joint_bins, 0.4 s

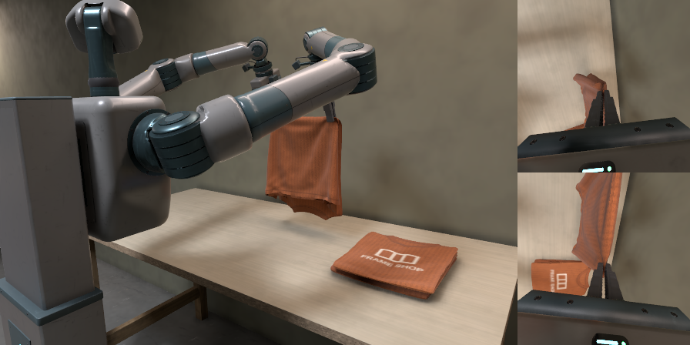R joints 112 28 -86 76 -91 93 -44, 763 -185 436, 37 0 -93, 93 2 37, 6. L joints 115 14 -92 70 93 -90 -32, 757 46 437, 37 0 -93, 93 2 37, 5. Torso joints 707. Base. Camera -386 -804 503, 76 62 -19, 63 -78 -3

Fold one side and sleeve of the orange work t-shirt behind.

128 128 128 128 128 128 128 9 128 128 128 128 128 128 128 3 128 136 27 128
